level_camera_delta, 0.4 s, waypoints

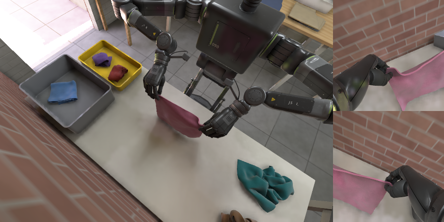R 6 626 366, 10 93 -37, -58 -25 -78, 0, tips 17 46 122, 23 57 125, 4 53 125, -13 50 121, -28 52 109. L 199 626 222, -41 91 2, 57 24 78, 0, tips 20 -49 121, 20 -60 127, 5 -48 122, -13 -48 122, -27 -50 109. Base. Camera 892, 6 90 42, 100 -7 0

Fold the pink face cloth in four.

R487533483500500500500t503526485i497482492m501492496r500500500l500500500 L488533482t500476487i500526489m500503499r500500500l500500500 B500500500
